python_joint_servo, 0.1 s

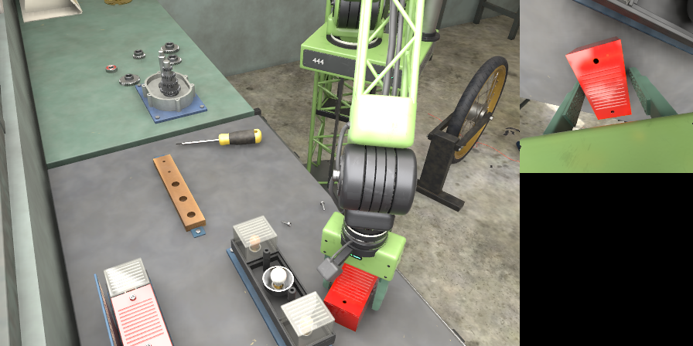R joints -19 52 82 0 45 21, 943 305 944, 0 1 -100, -4 -100 -1, 74. Torso joints 706. Base. Camera 1406 380 1566, -68 -36 -64, -47 88 0
arm.servo_j([-0.331, 0.909, 1.438, 0.006, 0.792, 0.365])
arm.gripper.move(0.074)
torso.move(0.706)
base.move(0.000, 0.000, 0.000)

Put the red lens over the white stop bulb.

arm.servo_j([-0.331, 0.910, 1.434, 0.005, 0.798, 0.366])
